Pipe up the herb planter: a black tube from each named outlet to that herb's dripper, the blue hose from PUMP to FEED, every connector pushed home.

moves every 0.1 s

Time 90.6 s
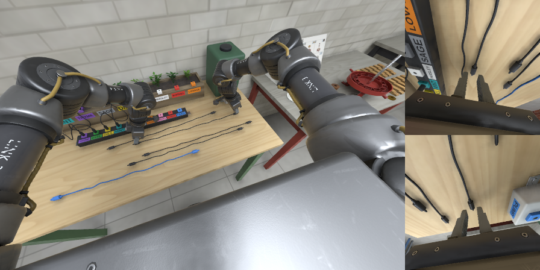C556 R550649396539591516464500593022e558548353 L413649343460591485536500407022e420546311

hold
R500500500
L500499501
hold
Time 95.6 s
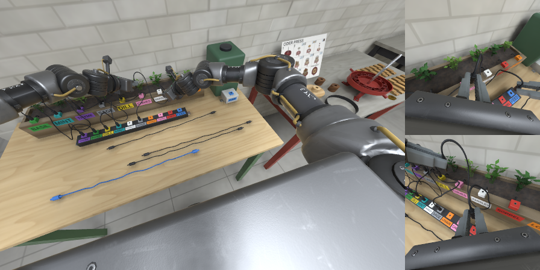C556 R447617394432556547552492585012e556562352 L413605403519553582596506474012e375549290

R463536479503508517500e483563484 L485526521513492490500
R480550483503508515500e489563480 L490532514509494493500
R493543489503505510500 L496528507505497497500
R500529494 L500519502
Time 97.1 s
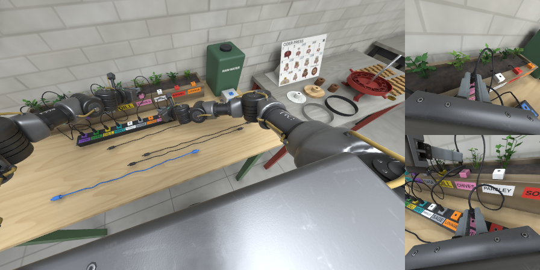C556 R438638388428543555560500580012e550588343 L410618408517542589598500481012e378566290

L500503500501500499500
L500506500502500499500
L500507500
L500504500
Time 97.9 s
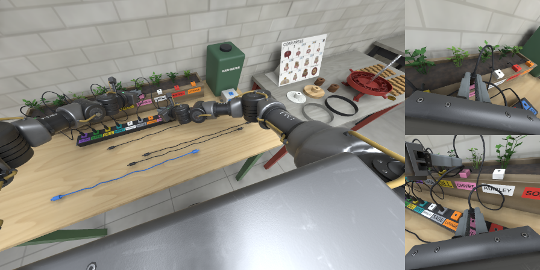C556 R438638388428543555560500580012e550588343 L411621405518540590598500481012e377569288

L505501486
L506500486
L503495493
L499489501
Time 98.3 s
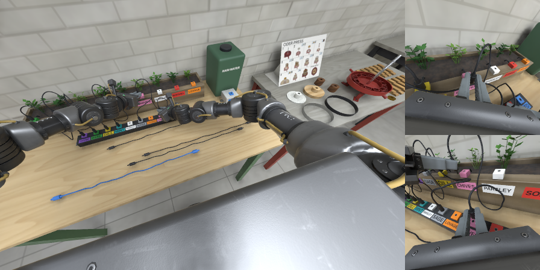C556 R438638388428543555560500580012e550588344 L412620401518540590598500481012e373568286

L497488509
L495493514
L495499515
L496503513
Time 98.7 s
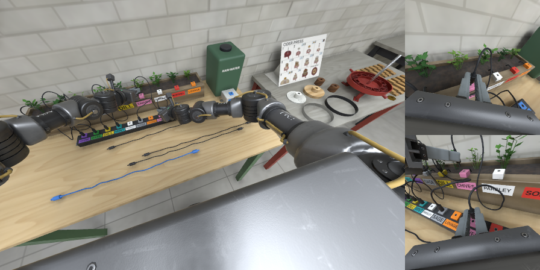C556 R438638388428543555560500580012e550588343 L410618406518540590598500481012e376567288

L498503508
L498502503
hold
L500500500
hold
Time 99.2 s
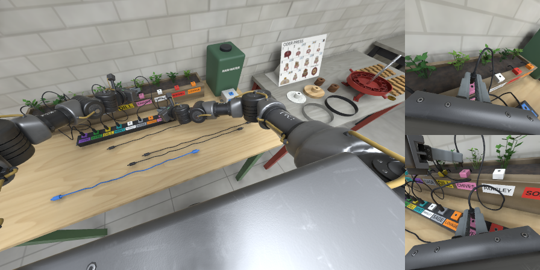C556 R438638388428543555560500580012e550588344 L410619408518540590598500481012e378568290

hold
R498502498500500501500 L503502499
R497505495501500502500 L506504498501500501500
R497507496 L505506499
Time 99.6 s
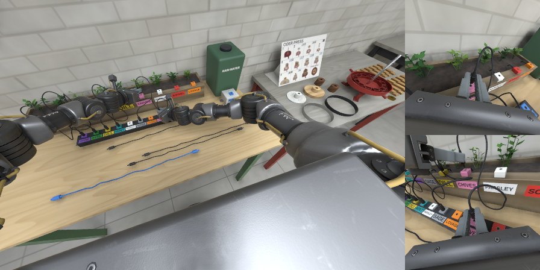C556 R438639386427541555560500580012e549589343 L411620407517540590598501481012e378568290

R499508499 L502507500500500500500
R500509501499500499500 L500510500499500500500
R501512501498500498500 L499514500497500500500
R501517501498499497500 L498518500496500501500
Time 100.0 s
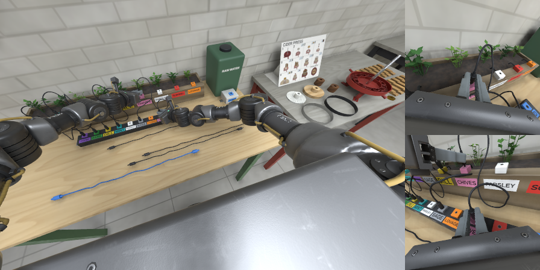C556 R437642387427541555560500580012e548591343 L411623408517541590598500481012e379570291

R501523502498499496500 L498524501495500501500
R501526503497500495500 L498527501495500501500
R502530503496500494500 L497532502493501501500
R502530503 L497532502
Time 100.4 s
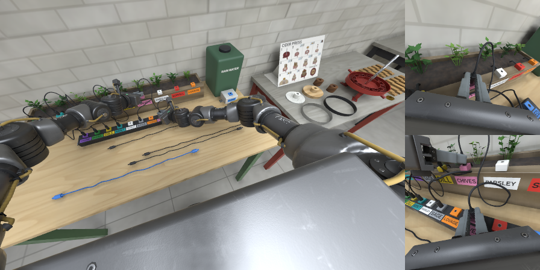C556 R436644389427542554560500580012e546592344 L410625410518541590598500480012e381573294

hold
R501525503
hold
R501523503 L497526501494500501500
R501514502498500498500 L498515501497500500500
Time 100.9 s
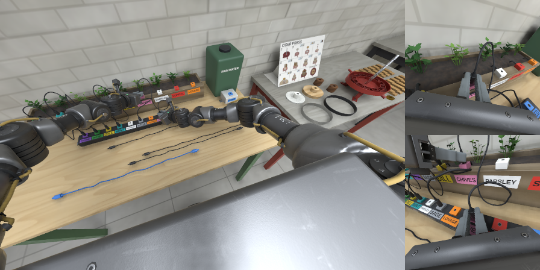C556 R436644389427542554560500580012e545592344 L410625410518540590598500481012e380573294

R500504501500500500500 L500504500500500500500
R500500500500500501500 L500499500500500500500
R500497500 L500497500500500500500
R500499500500500500500 L500499500
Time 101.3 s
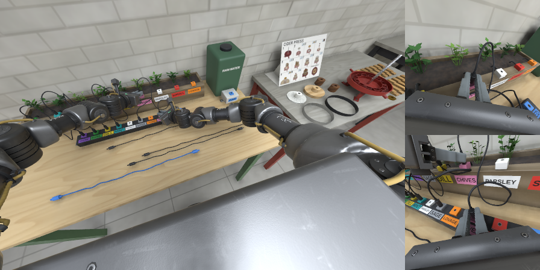C556 R438643386427541555560501580012e549592341 L412624407518540590598500481012e379571289

R500502500 L500502500499500500500
R500503500500500500500 L500503500
hold
hold
R500501501500500500500
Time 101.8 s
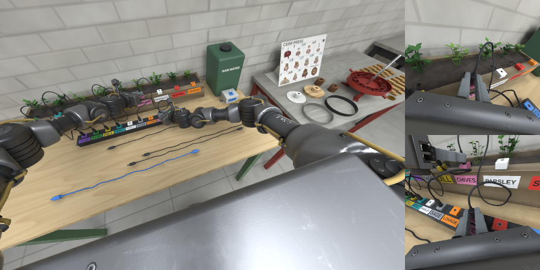C556 R437644387427541555560501580012e548592341 L411624408518540590598500481012e380572290

hold
hold
hold
R500500500
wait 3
R500500500500500500510 L500503500500500501510
hold
L500503500499500500500
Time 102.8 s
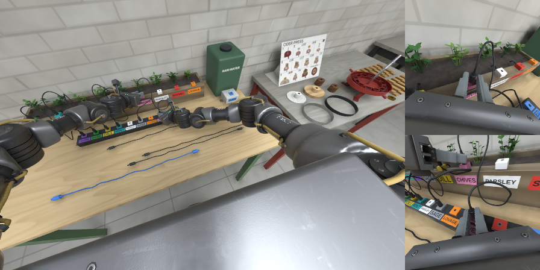C556 R437644386427541555560500580012e548592341 L411625407518540590598501481019e380572290

hold
hold
R506498496500499498500 L499496492499501501500
R515494489499498495500 L496491481497502503500
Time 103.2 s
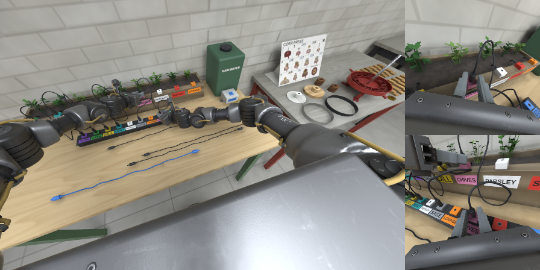C556 R438643386427542554560500580022e549592341 L411625406518541589598500480022e379571289

R525489483498495489500 L494485469492505507500
R533485480498490481500 L494481461485509512500
R540483484498487476500 L492481456481511515500
R545486491497486474500 L491483454479511516500
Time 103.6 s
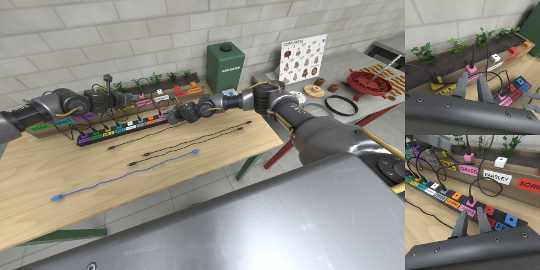C556 R451638379433559545548489587022e560578348 L409618391519559578594510469022e369555284

R547491499497486472500 L488487453478512517500
R547494505497487472500 L486492453478512517500
R547497510496487472500 L483499454478512516500
R547499514496487473500 L481506455478511516500e509468504
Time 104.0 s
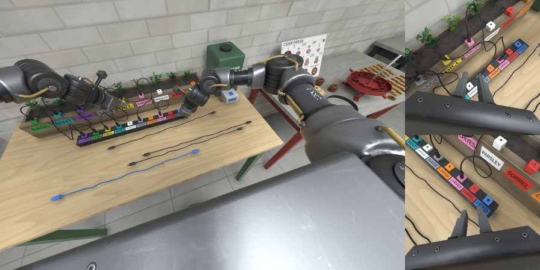C556 R471635380454583531523478595022e563560352 L403614371513583554584520449022e367538281

R546500517496486473500 L479514457478511517500
R545501519497486472500 L477519459478512517500
R545502519497487472500 L476524462478512517500
R545502519497487472500 L475528464478512517500
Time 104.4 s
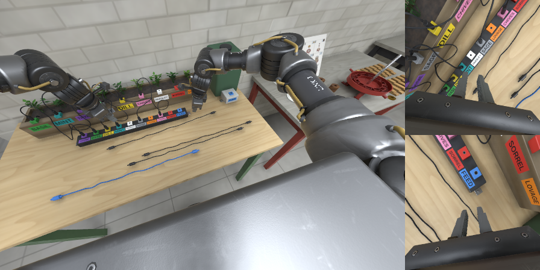C556 R488635387480596522498478597022e555548353 L395620356500596528570520432022e372530285

R545502519497486473500 L476531465478512517500
R545504518497486473500 L477532467478511517500
R542512517497487473500 L481535471479511517500
R536523514497487473500 L485541477479511516500
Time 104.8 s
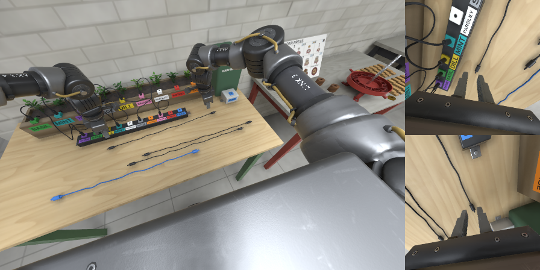C556 R509638396519597517469490595022e540546351 L384635340476597496551509415022e383535295

R523527510498489478500 L490538485483509513500
R509523505499493487500 L495529494490506508500
R502515501500497494500 L499517498495503504500
R501507499501499497500 L500508498
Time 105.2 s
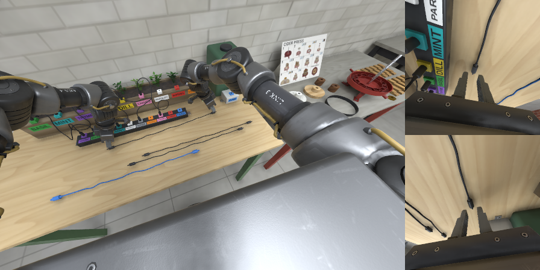C556 R516647398537591517458500591022e526557345 L381647336463591483543500410022e395546302

R501503499 L501502499500500501500
hold
L500501501
hold
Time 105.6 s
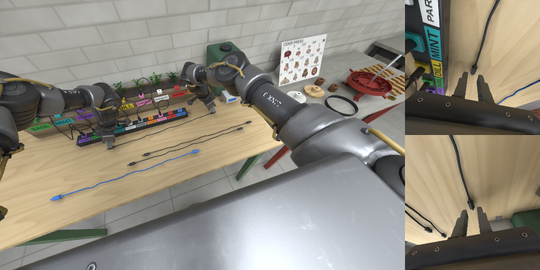C556 R516648398538591518458500591022e525558345 L381648336462591482542500409022e395547303

hold
R499504499 L501504499
R499512499499500500500 L501511499500501500500
R499517499 L501515499
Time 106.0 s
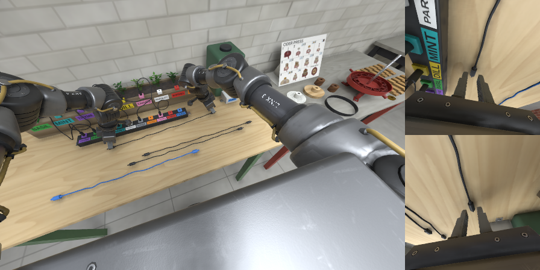C556 R515651398538591518458500591022e523560345 L381651336462591482542500409022e396549304

R499516500 L500515500
R499510500 L500510500
hold
hold
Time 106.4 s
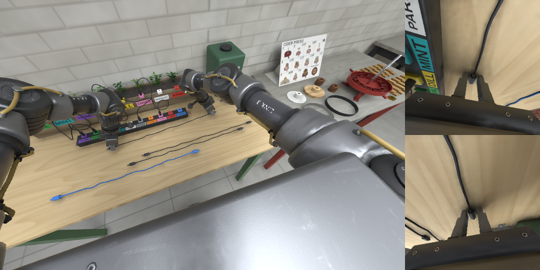C556 R515655398538591517458501591022e521565343 L382655336462591482542500409022e397552304

hold
R500500500500500500478 L500500501500500500478
hold
hold
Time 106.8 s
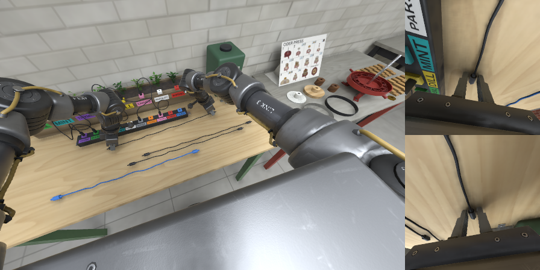C556 R515655398538591517458501591016e521565343 L382655336462591482542500409015e397552304

hold
L500499499
R499492500501501503500 L500492500502499499500
R497479500501504506500 L499480501505496497500
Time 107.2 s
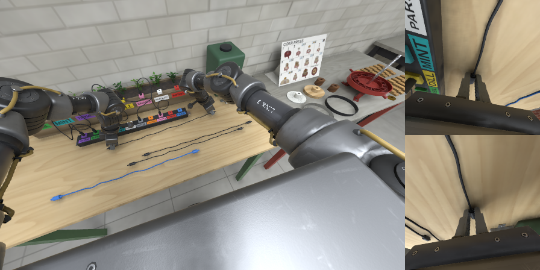C556 R515655398538591517458500591012e523563344 L382655336462591483542500409012e396551303

R491464501503508512500 L497465504510493493500
R481455500504512519500 L495454507516490490500
R473450500505514523500 L492449511520487487500
R468449501505514524500 L490448514521487486500
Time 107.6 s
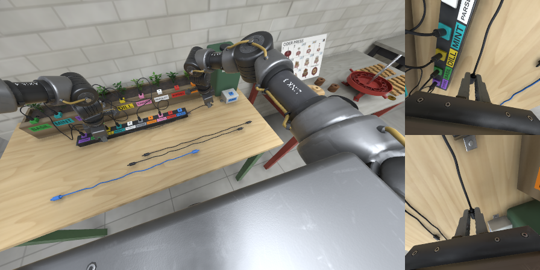C556 R508637398517597519475486596012e539547350 L379636339476597499555513418012e379536292

R464453502505514524500 L488451518520487487500
R460458502505515525500 L485454522520487487500
R457465502505515525500 L482458527520487487500
R453469503505515525500 L478461531521487487500
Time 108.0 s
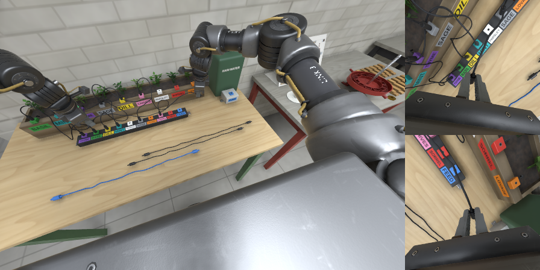C556 R493620399491596525499475597012e552539352 L374618347491597522571522433012e364528275

R449475502505514524500e505502501 L480468536521487487500
R447479502505514524500e500506501 L486475541521487487500
R446481502505514524500 L503490538521487487500
R447482503505515524500 L525506531521487487500
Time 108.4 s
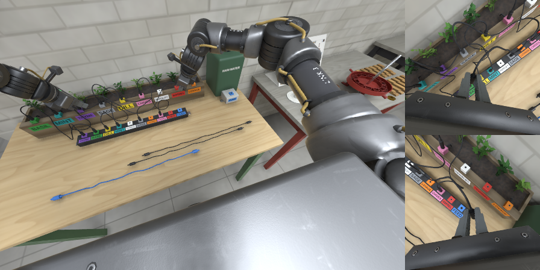C556 R472610400465586536529473592012e552541352 L367606363502587550586524456012e358533268

R447484504505515524500 L541518521521487487500
R447485506506514524500 L546524514522487487500
R450491515506514524500 L545529509522487487500
R456500528506515524500 L543534506521487486500e501551499
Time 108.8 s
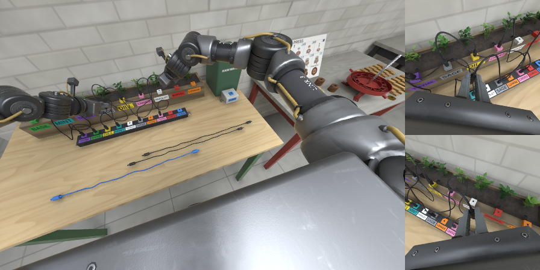C556 R447602403446565553559484579012e545550352 L385614372504564577597515483012e355549266

R467516535506514523500 L534541503520488487500e505556499
R480532536506513522500 L523549499518489488500e510561499
R492536526504509515500 L512545496513492492500
R499529512503505507500 L506534495
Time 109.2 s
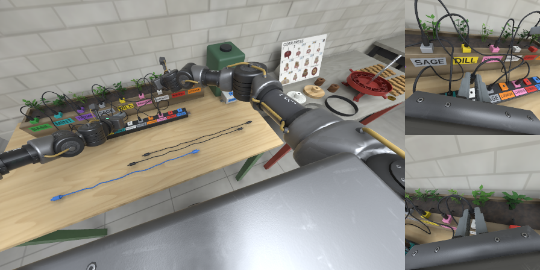C556 R437613416441544567575500566012e537568347 L395633372499543590600501501012e358572265

R501517502 L504519496502499499500
R501511499 L503510497
L502504498
hold
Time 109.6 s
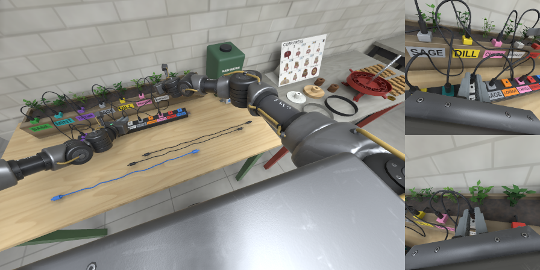C556 R437618417441542569576500565012e535572347 L396638371498541591600500502012e359576265

hold
R500500500
hold
R499502499 L502501500
R496504497501500501500 L505504500
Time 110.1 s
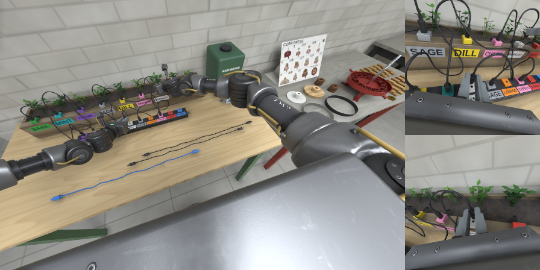C556 R436618417441542569576500565012e535572346 L396638371499542591600500502012e360577265

R496506497 L505506499
R499507499 L502506499
R500509500499499500500 L501508500
R500512500498499499500 L500512500498500501500
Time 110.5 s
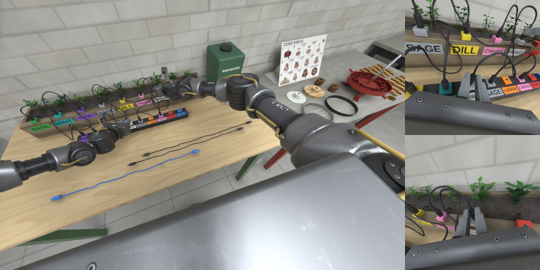C556 R435621417440541568575500566012e534574345 L397641371499541591600500502012e361579266

R500515501498500498500 L500515500497500501500
R500522502497500496500 L499520500495501501500
R500527503 L498524500495501500500
R500531503496500495500 L497528500494501500500
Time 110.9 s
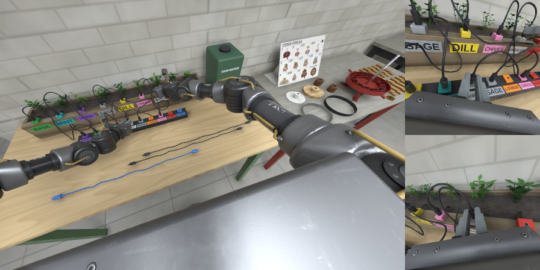C556 R434623419440541569575500566012e530576346 L396643373499542591600500501012e361580269

R500532503495500495500 L497529500493500500500
R500532503
R500528503495499495500
hold
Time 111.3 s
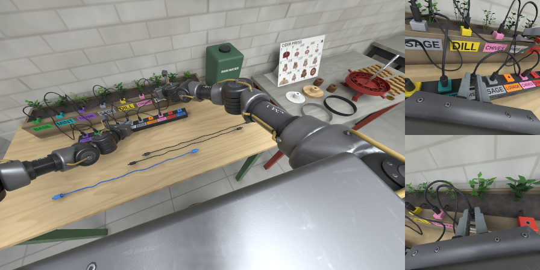C556 R434625419440542568575500566012e529577346 L396644374499542591600500502012e361581270

hold
R500519502497500497500 L498518501495500501500
R500508500499500499500 L499507501498500501500
R500501499500500500500 L500501500500500500500
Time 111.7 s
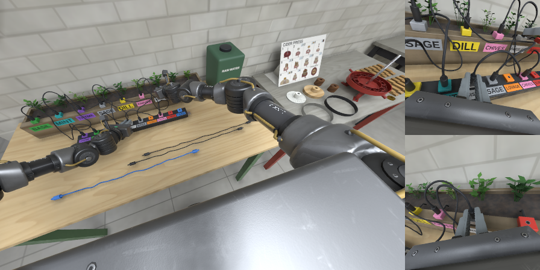C556 R435624417440541569575500566012e532576344 L397643371498542591600500502012e362580267

R500498499500500500500 L500497501501500500500
L500498501e501497503
R500501500 L500501501500500500500
R500503500499500499500 L500502501499500500500
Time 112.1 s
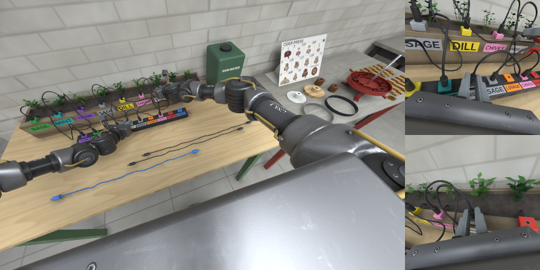C556 R435624417440541569576500566012e533576345 L397643371498542591600500502012e361580267

hold
hold
R500501501500500500500 L500501501500500500500
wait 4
L500500500
hold
hold
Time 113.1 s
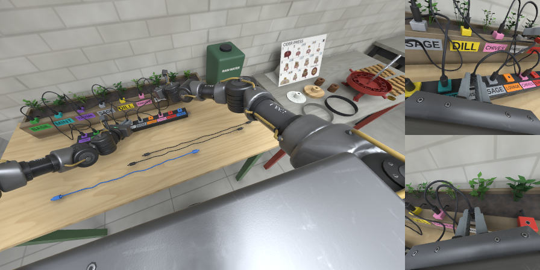C556 R435624417440542569576500566012e533576345 L397643371498542591600500502012e362580267

R500500501
R500500501500500500510 L500500501500500500510
hold
hold
hold
